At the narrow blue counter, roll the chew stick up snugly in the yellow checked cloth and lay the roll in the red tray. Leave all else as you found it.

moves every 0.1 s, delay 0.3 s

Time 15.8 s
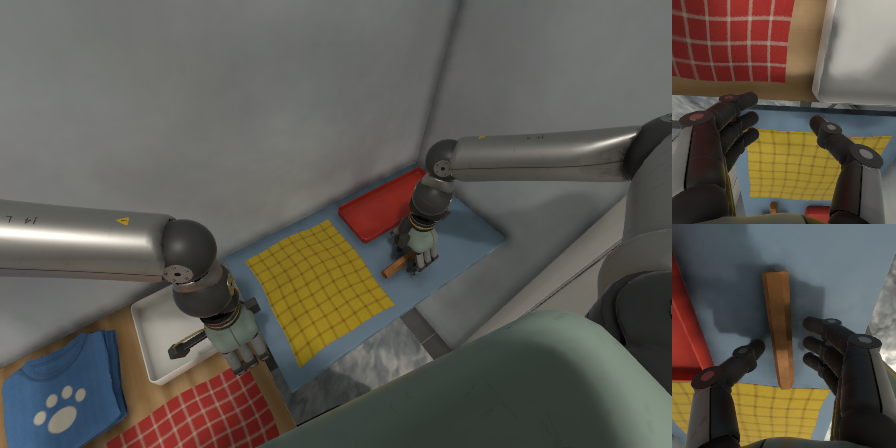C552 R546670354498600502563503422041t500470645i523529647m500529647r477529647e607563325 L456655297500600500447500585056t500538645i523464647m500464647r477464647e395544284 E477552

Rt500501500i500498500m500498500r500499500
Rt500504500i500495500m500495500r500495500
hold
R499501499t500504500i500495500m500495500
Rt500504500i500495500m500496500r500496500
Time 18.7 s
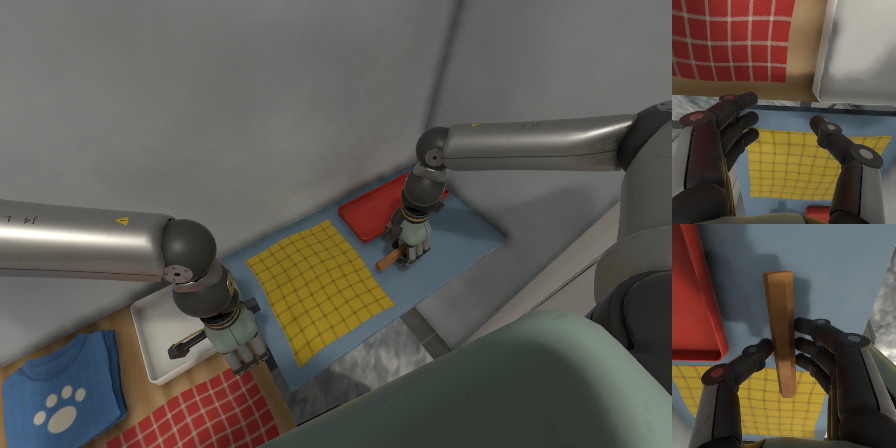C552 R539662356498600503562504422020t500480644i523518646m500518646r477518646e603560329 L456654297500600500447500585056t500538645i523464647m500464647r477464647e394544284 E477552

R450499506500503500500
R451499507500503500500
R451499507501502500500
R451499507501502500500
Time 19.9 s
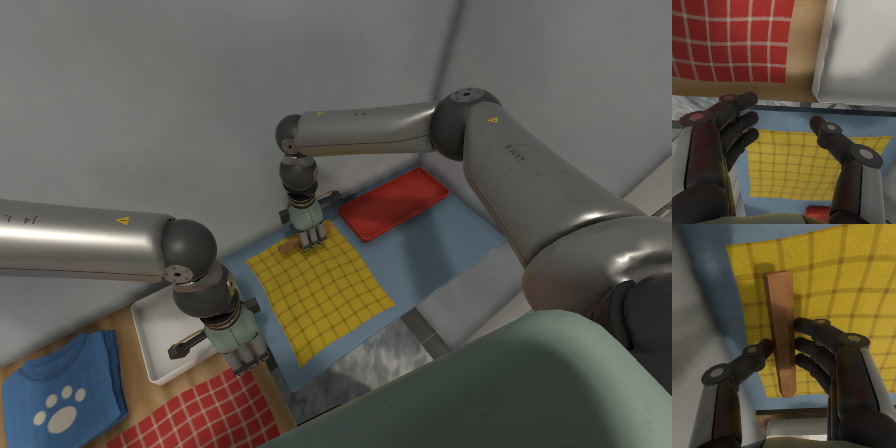C552 R479664366499600503553503415020t500480644i523518646m500518646r477518646e546566344 L456654297500600500447500585056t500538645i523464647m500464647r477464647e395544284 E477552

R498508499500501500500t500508497i500496499m500496499r500495498
R501503499t500503499i500498500m500499500r500498500
R501500499t500499500i500501500m500501500r500501500
hold
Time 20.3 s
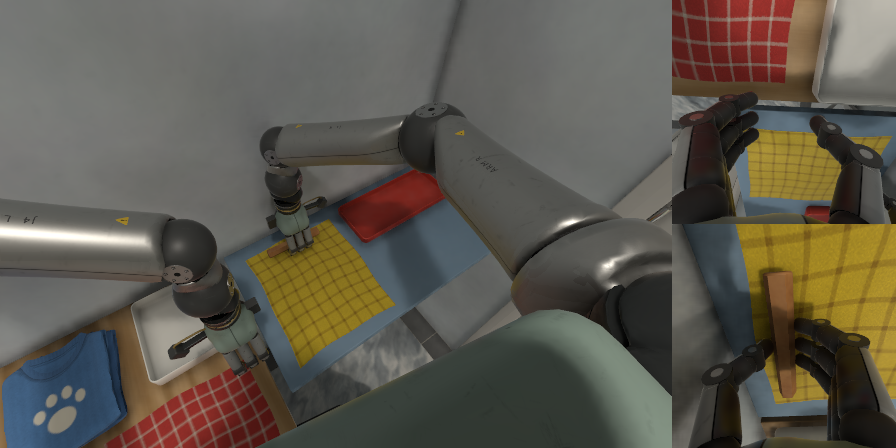C552 R472671367499600503553503416020t500480644i523518646m500518646r477518646e537570342 L456654297500600500447500585056t500538645i523464647m500464647r477464647e395544284 E477552

Ri500501500m500501500r500501500
Rt500499500i500501500m500501500r500501500
Rt500497500i500503500m500503500r500504500
Rt500496500i500505500m500504500r500505500
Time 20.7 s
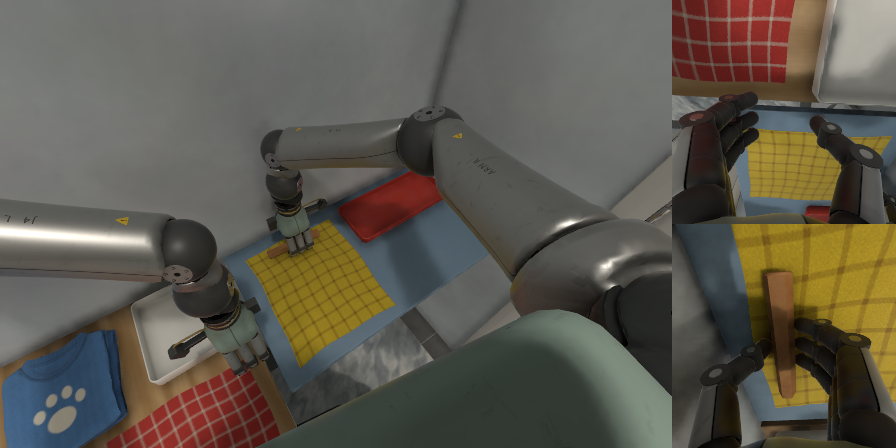C552 R472672367499600503553503415024t500478645i523520646m500520646r477519646e536571341 L456654297500600500447500585056t500538645i523464647m500464647r477464647e395544284 E477552

Ri500503500r500506500
Ri500502500r500505500
Ri500501500r500504500
Rt500499500m500501500r500503500
Ri500501500
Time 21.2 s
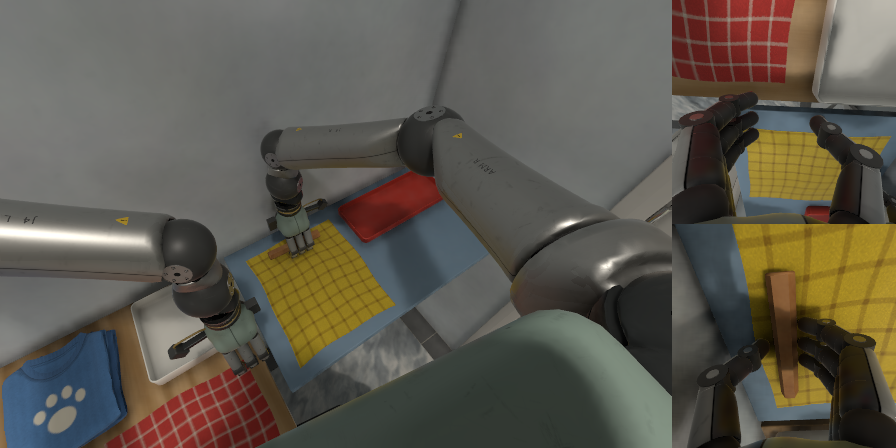C552 R472672367499600503553503415030t500475645i523523646m500523646r477524646e536571341 L456654297500600500447500585056t500538645i523464647m500464647r477464647e395544284 E477552

Rm500501500r500500501
hold
Rr500499500
Rr500499500
R500496499t500496500i500504500m500504500r500503500
R500489499t500492500i500508500m500508500r500507500
R501481498t500489500i500511500m500511500r500510500
R504475496
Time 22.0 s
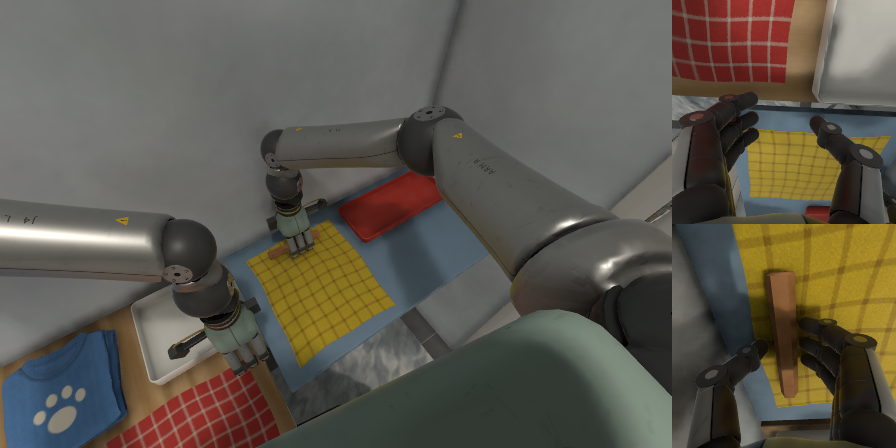C552 R472672367499600503553503415033t500474645i523524646m500524646r477526646e536570341 L456654297500600500447500585056t500538645i523464647m500464647r477464647e395544284 E477552

R514477490 L505501500
R527486480e529485506 L514504503
R537496472499500500500e537488505 L521506505
R542499469498500500500 L524506506
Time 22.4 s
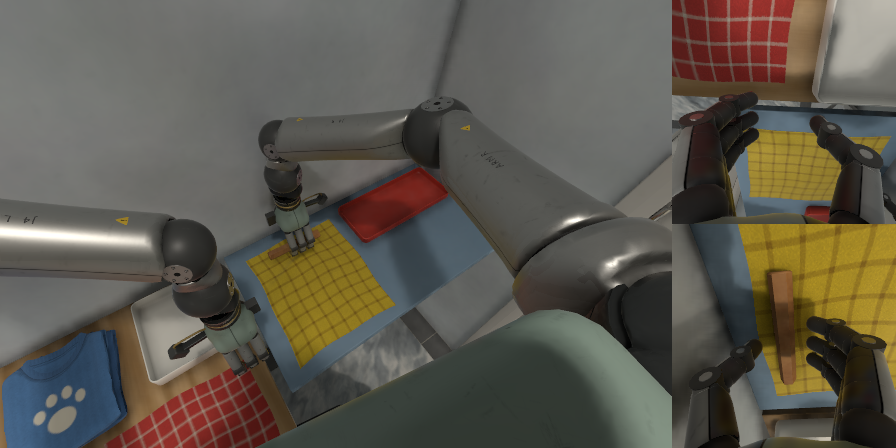C552 R473665366499600503553503415051t500465645i523534646m500534646r477534646e539567343 L456654297500600500447500585056t500538645i523464647m500464647r477464647e395544284 E477552

R543501468498500499500 L523506506
R542500469 L522506506
R542501468498500499500 L521506506500500499500
R542501468e538499493 L521506506
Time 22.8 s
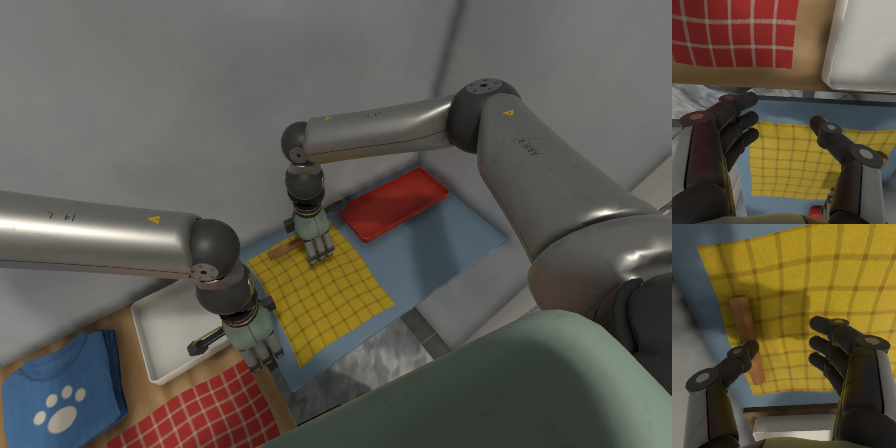C552 R487662356499600502553502415055t500463645i523536646m500536646r477535646e555562344 L464657299500600500447500585056t500538645i523464647m500464647r477464647e402546288 E477552

R542500468499500499500e533491493 L521507505
R542500468499500498500e533490492 L522507505
R537500471e530495491 L519505504
R528500478499500499500e525500491 L514504503
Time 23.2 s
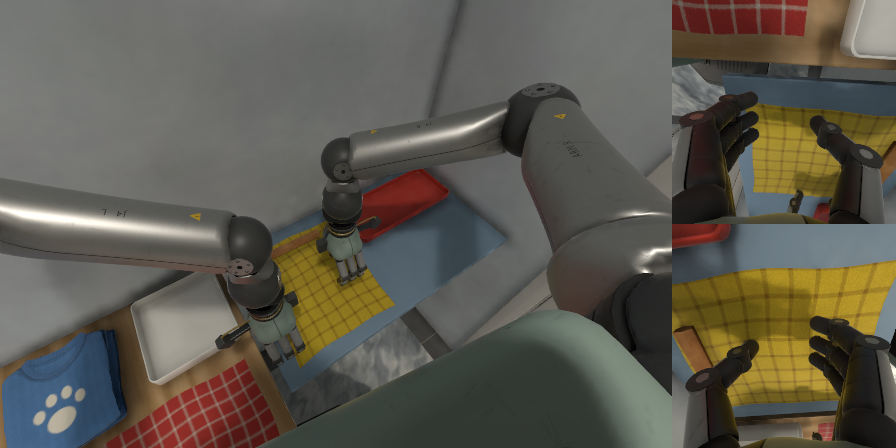C552 R505662343500600501553501415055t500463645i523536646m500536646r477536646e573563342 L473660302501600499447501585056t500538645i523464647m500464647r477464647e410550293 E477552

R517500486e515501494 L508502502500500499500
R507499493e506498498
Re501499500
R499499499 L499499499
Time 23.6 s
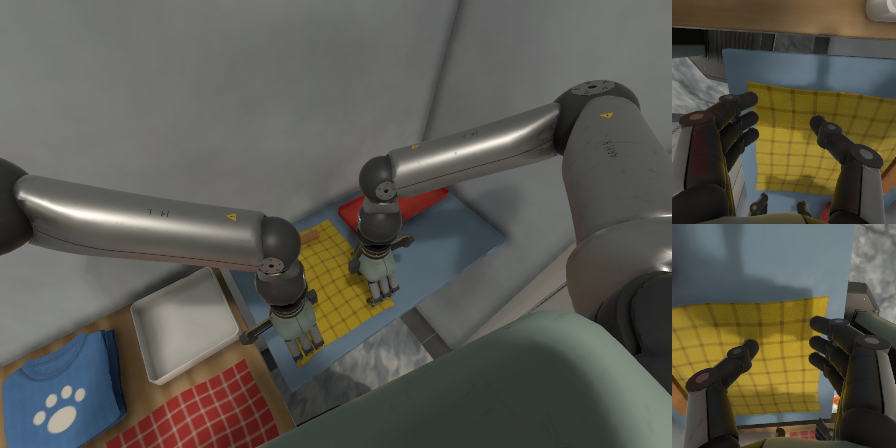C552 R521663331501600500552499415055t500463645i523536646m500536646r477536646e586560338 L481662304500600499447501585056t500538645i523464647m500464647r477464647e418553296 E477552

L500500499
R500502499 L501502499
R500506498499500500500 L501507498
R500512497 L501513497
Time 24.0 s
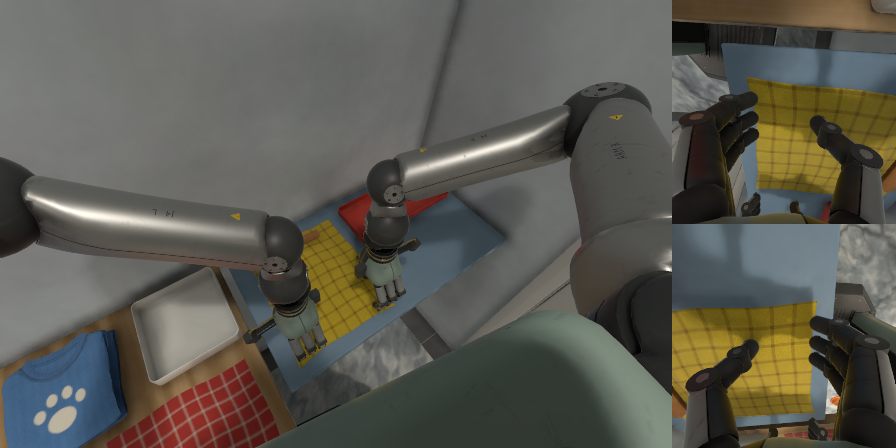C552 R523663330501600499553499415055t500463645i523536646m500536646r477536646e588560338 L482663305501600499447502585056t500538645i523464647m500464647r477464647e418554296 E477552

R500516498 L501517496
R501516498 L501517497
R501514498 L501515498500500500500e505507501
R500510498 L500511498e505505501
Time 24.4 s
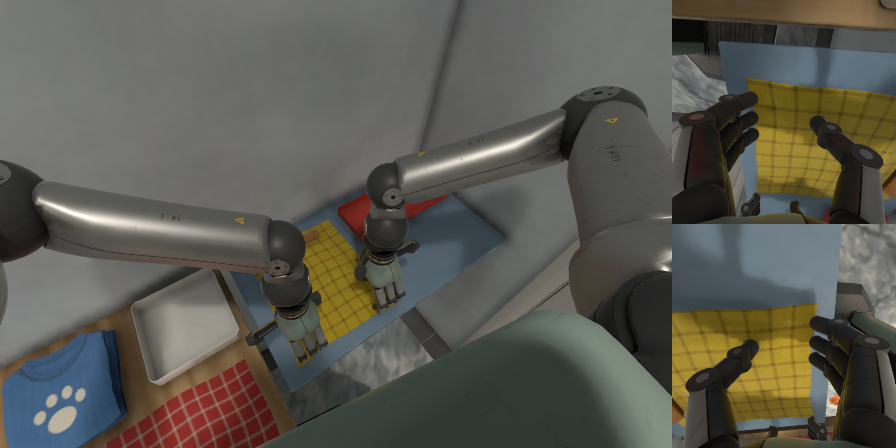C552 R523666330501600498553498415055t500463645i523536646m500536646r477536646e587562338 L483666304501600499447502585056t500538645i523464647m500464647r477464647e419556296 E477552

R499506499 L500507499
R499504499 L499505499
L499505499
hold
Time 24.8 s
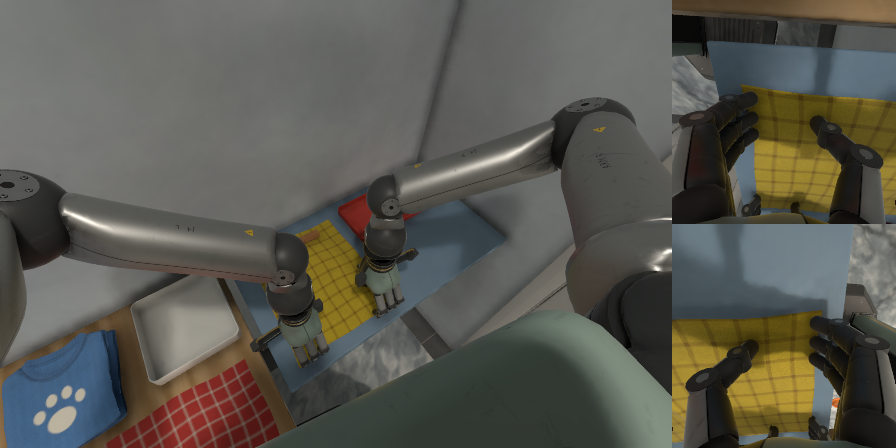C552 R523672329501600498553498415055t500463645i523536646m500536646r477536646e587565337 L483672304501600499447502585056t500538645i523464647m500464647r477464647e421560296 E477552

Rt500498501
hold
Rt500500501i500499500m500499500r500499500 Lt500498500i500501500m500501500r500501500
L499503499t500494500i500503500m500503500r500503500
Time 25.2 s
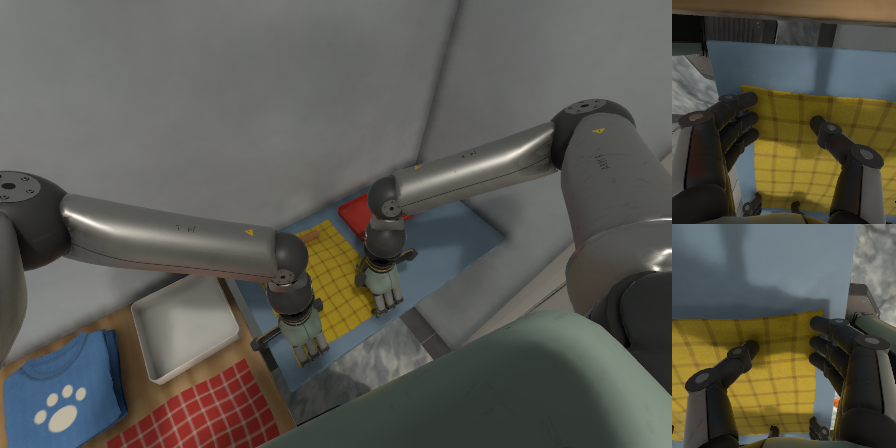C552 R523672330501600499552499415054t500464644i523536646m500536646r477536646e587566338 L483672305501600499447502585056t500538644i523464647m500464647r477464647e421560297 E477552

R499503500t500502500i500497500m500497500r500497500 L499503500t500490499i500505499m500505499r500505499
R499503501t500503500i500499500m500499500r500498500 L498503501t500486498i500507499m500507499r500507499
R499503501t500508499i500496500m500496500r500496500 L497503501t500487498i500507499m500508499r500508499
R498503501t500512498i500493499m500493499r500493499 L497502501t500489498i500507499m500507499r500507499
R498503501t500512498r500493499 L497502501t500491499i500507500m500507500r500507500
R499502501t500511498i500493499m500493499r500493499 L497501501t500493499i500507500m500506500r500507500
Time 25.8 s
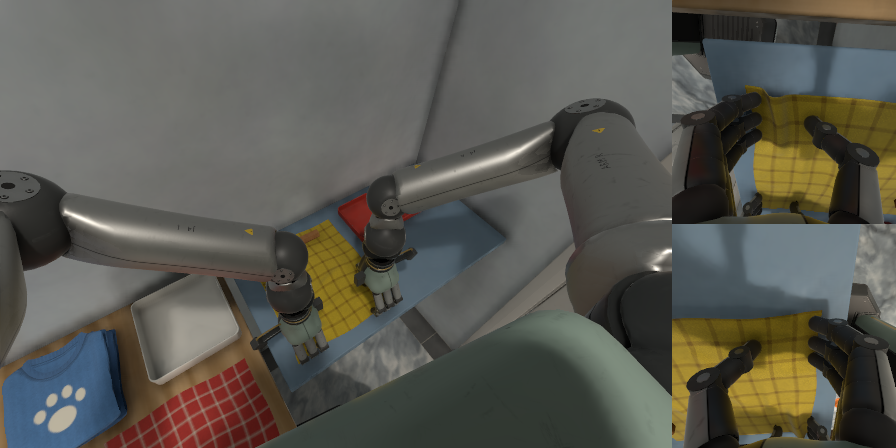C552 R522672330501600499553499415050t500466644i523534646m500534646r477534646e587565338 L483672305501600499447502585043t500529643i523469646m500469646r477469646e421560297 E477552

R499502501t500509499i500494500m500494500r500494500 L497501502t500494499i500506500m500506500r500506500
R499501502t500507499i500494500m500494500r500494500 L497501502t500494499i500506500m500506500r500506500
R498501502t500506499i500494500m500494500r500494500 L496501502t500495499i500505500m500505500r500505500
R498501502t500505500i500495500m500495500r500494500 L496501502t500495499i500505500m500505500r500505500
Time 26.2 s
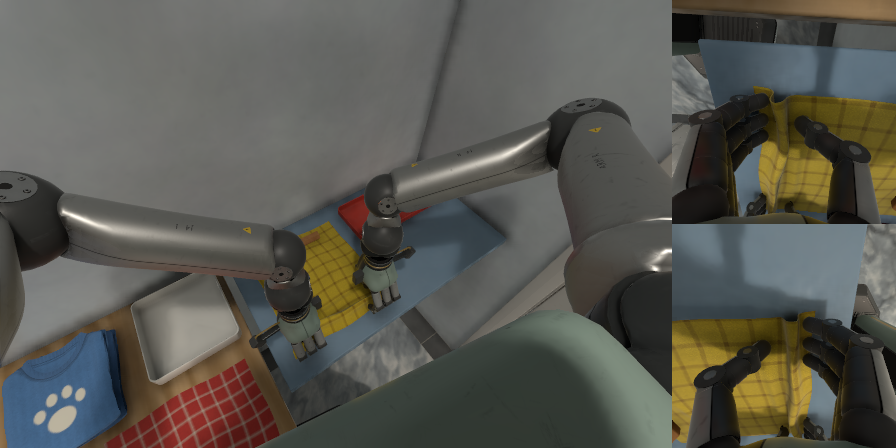C552 R522673331501600498553498415032t500478642i523527645m500527645r477527645e586566338 L482672306502600498447502585025t500519642i523477645m500477645r477477645e421560296 E477552

R498501502t500505500i500495500m500495500r500495500 L497501502t500495500i500504500m500504500r500504500
R498501502t500504500i500495500m500496500r500495500 L497501502t500496500i500504500m500504500r500504500
R498501502t500503500m500496500 L497501502t500496500i500503500m500504500r500503500
R498501502t500504499i500496500m500496500r500496500 L497501502t500496499i500504500m500504500r500504500
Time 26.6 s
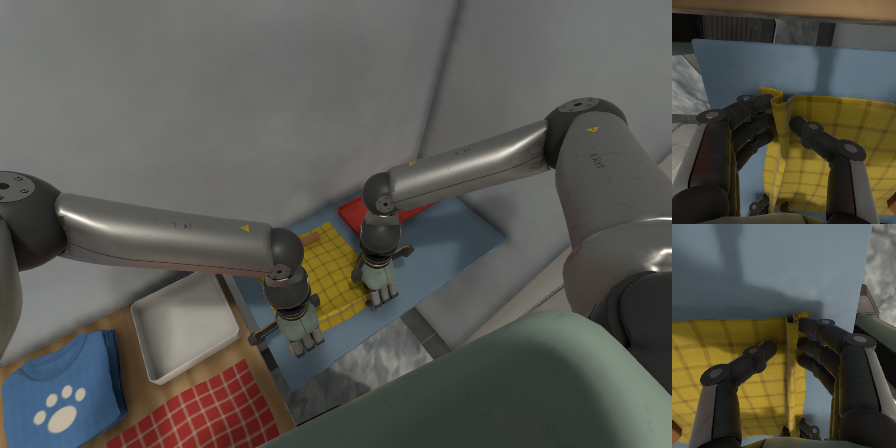C552 R521673332502600498553497415019t500484641i523521645m500521645r477521645e585566338 L482673307502600498447502585014t500514641i523483645m500483645r477483645e420560296 E477552

R497501502t500504499i500496500m500496500r500496500 L497501502t500496499
R497501502t500504499m500496500 L496501502t500496499i500503500m500503500r500503500
R498501502t500504499i500497500r500497500 Li500503500m500503500r500503500
Ri500497500m500497500 L498500500t500497500
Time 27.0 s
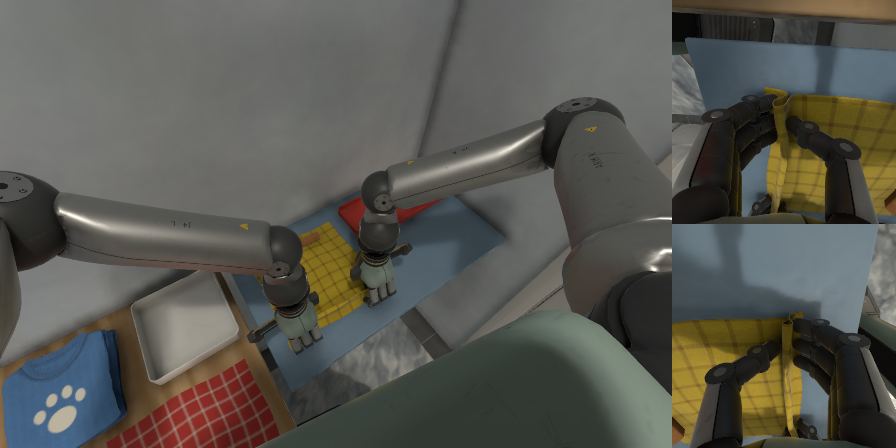C552 R521673333502600498553497415010t500488641i523516645m500516645r477516645e584566338 L481673308502600499447502585005t500510641i523487644m500487644r477487645e420560296 E477552

Rt500503500r500498500 Li500502500m500502500r500502500
R500500499i500498500m500498500r500498500 Lt500497500i500502500m500503500r500502500
Rt500502500i500498500m500498500 Li500502500r500502500
Rt500502500m500498500r500498500 Lt500497499i500502500r500502500
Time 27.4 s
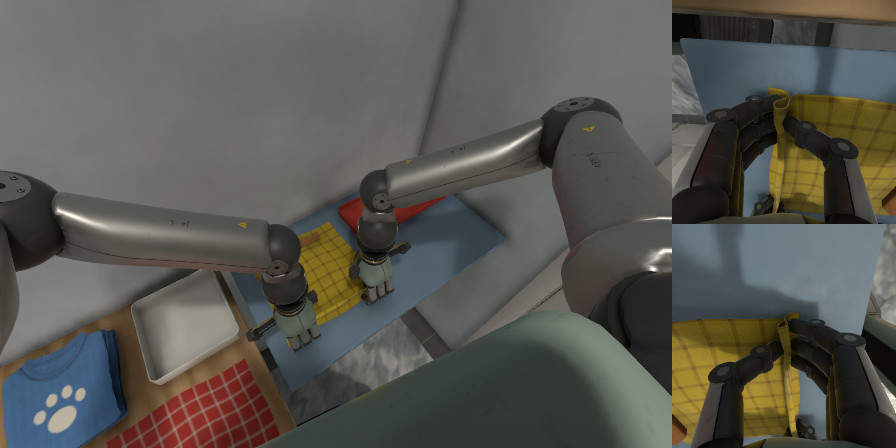C552 R520673334501600498553497415002t500492640i523512644m500512644r477512644e584566339 L480673309501600499447502585000t500507641i523490644m500490644r477490644e420559296 E477552

Ri500498500r500498500 L499501499t500496499i500502500m500504499r500502500
Rt500503499m500498500 Li500502500m500505499r500502500
Rm500497500r500498500
Rt500503499i500499500 Lt500496498r500502500
Ri500499500 Lt500495498i500501500m500506499
Rt500504499r500499500 Li500501500
Ri500499500m500496500r500499500
Ri500499500 Li500501500
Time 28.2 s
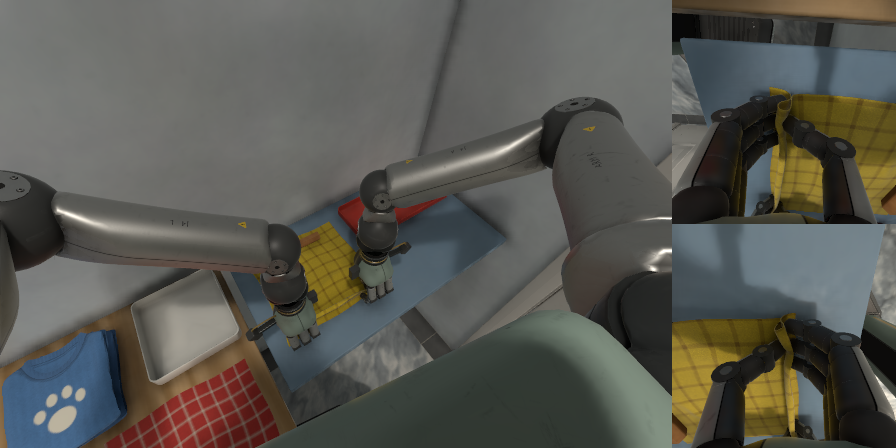C552 R520673334501600498553498415000t500494641i523509644m500511645r477509644e584566339 L480673309501600499447502585000t500506641i523494644m500489645r477494645e419559296 E477552

Rr500499500 Li500501500r500501500
R500500498t500505498i500499500r500498500 L500501498
R504497493i500499500m500495499 L503498494
R508493487500500499500 L507493487499500500500t500494498i500501500
R512487479i500498500 L511487479m500507498r500501499
R516481472499500499500t500505498m500494498r500499500e514489496 L515482473499500499500
R517480469 L516481471i500501500r500502500
